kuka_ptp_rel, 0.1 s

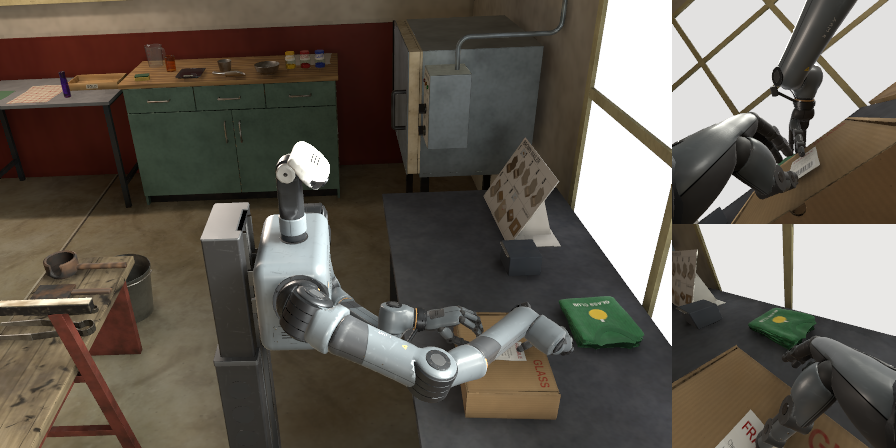R joints 64 37 -65 73 89 -40 33, 688 10 92, -25 54 -80, 94 33 -8, 96, tips 17 -13 122, 29 104 124, 6 107 125, -18 107 121. L joints 2 19 -54 115 -62 -58 73, 501 0 125, 71 -4 -70, -70 3 -71, 22, tips 17 -27 124, 25 -66 125, 6 -66 124, -14 -66 121. Torso joints 634. Base. Camera 192 -1305 1210, -3 87 -48, 100 1 -4

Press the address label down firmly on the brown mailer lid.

R: GRIP(87.4)
R: SET_thumb({thumb_x 0.0, thumb_y 1.4, thumb_z 0.1})
L: PTP_REL {A1 -0.25, A2 0.08, A3 -0.15, A4 0.40, A5 -0.12, A6 -0.15, A7 -0.16}
L: GRIP(22.4)
